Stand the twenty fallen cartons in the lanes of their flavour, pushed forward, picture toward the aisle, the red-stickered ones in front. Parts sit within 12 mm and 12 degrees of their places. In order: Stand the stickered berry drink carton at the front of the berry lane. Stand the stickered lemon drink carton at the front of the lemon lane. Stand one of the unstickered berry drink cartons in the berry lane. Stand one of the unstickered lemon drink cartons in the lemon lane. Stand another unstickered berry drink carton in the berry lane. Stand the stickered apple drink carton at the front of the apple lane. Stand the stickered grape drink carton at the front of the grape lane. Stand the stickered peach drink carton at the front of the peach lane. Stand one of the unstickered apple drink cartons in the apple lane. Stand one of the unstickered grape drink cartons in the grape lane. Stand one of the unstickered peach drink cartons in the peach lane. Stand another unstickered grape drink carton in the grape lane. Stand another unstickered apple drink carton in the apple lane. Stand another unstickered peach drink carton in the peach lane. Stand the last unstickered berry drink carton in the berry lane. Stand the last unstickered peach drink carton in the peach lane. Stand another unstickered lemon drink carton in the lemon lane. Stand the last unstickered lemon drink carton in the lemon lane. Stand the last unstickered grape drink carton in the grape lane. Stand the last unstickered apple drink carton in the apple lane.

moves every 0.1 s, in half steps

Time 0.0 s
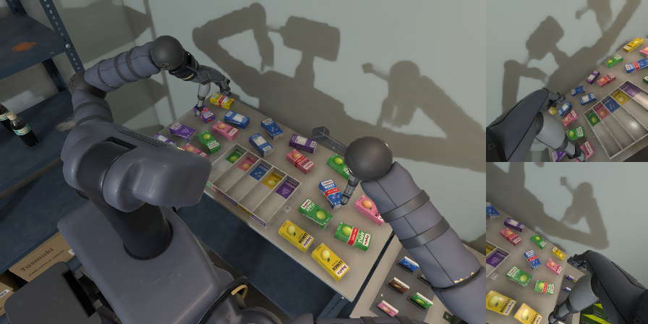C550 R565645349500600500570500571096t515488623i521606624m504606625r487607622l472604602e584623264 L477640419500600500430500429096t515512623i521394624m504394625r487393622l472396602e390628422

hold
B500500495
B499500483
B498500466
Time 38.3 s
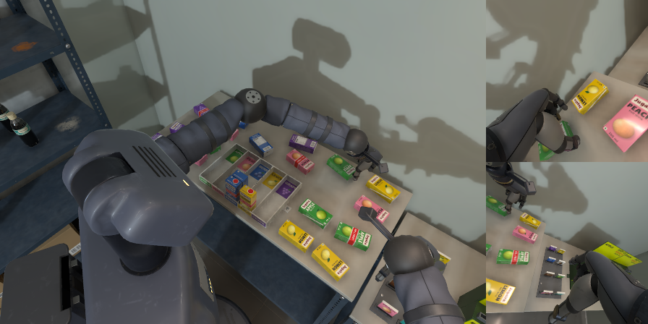C550 R587671312500600500588500548072t515488623i516605624m506544574r490540566l479539560e560617219 L603704403500600499416499446037t515489624i515418625m506457574r490459566l479461559e503633408

L579538508501476499500
L558538507503484500500
L533534504503492500500
L514524503
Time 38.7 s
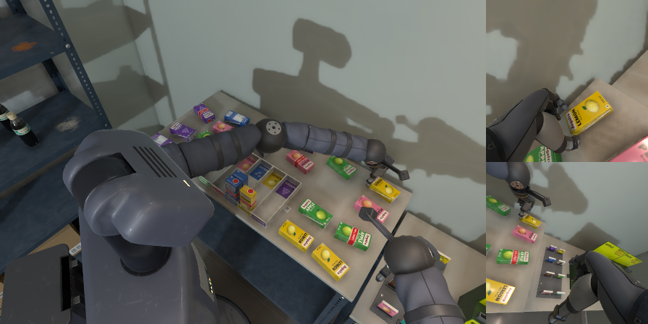C550 R587671312500600500588500548072t515488623i516605624m506544574r490540566l479539560e560617219 L614711404499600500422499438037t515489624i515418625m506457574r490459566l479461559e515644390

L504512504
hold
hold
hold
L499506501500498500500
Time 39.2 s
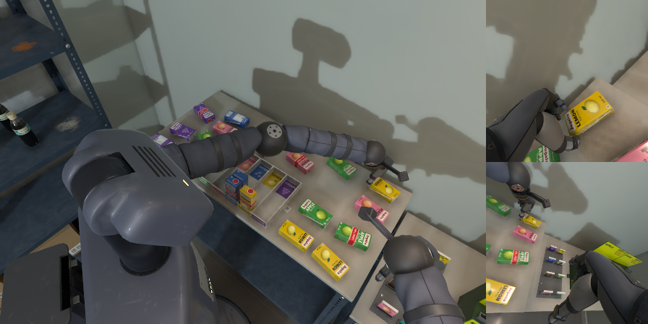C550 R587671312500600500588500548072t515488623i516605624m506544574r490540566l479539560e560617219 L614712404500600500422500438037t515489624i515418625m506457574r490459566l479461559e516646388

L497514503t500496500i500504500
L496518501500498500500t500495500i500505500
L499518501
L500514500t500496500i500505500
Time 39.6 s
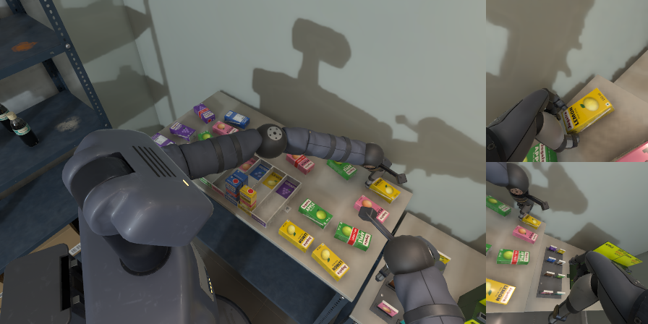C550 R587671312500600500588500548072t515488623i516605624m506544574r490540566l479539560e560617219 L614716405500600500423500437031t515485624i515422626m506457574r490459566l479461559e516648388

Lt500496500i501506500
Li501501500
Lt500499500i500502500
L499500501t500495499i500506499m500500499r500500498l500500499
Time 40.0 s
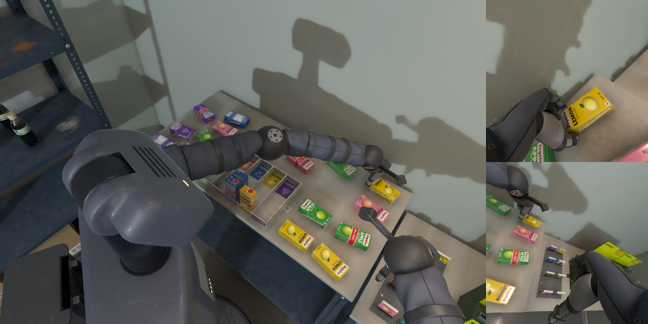C550 R587671312500600500588500548072t515488623i516605624m506544574r490540566l479539560e560617219 L614717405500600500423500437028t515483625i515424626m506457574r490459566l479461559e516648387

Lt500494499i500509499m500500497r500500497l500500497
Lt501493499i501509499
L500500500t500492499m500500497r500500497
L500486500m500500497r500500497l501499498
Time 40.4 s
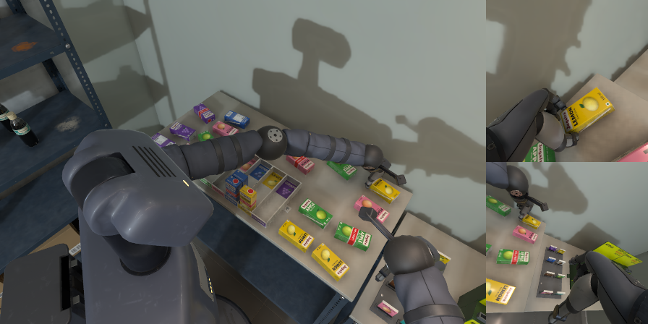C550 R587671312500600500588500548072t515488623i516605624m506544574r490540566l479539560e560617219 L614717405500600500423500437027t515483624i515426626m506457570r490459563l479461557e516648387

L499464499m500500497l501499498
L500436500m500500497r500500497l501499498
Re500498500 L500416500t501492499m500500497r500500497l500500498e493444521
L490398499500506500500e480430534
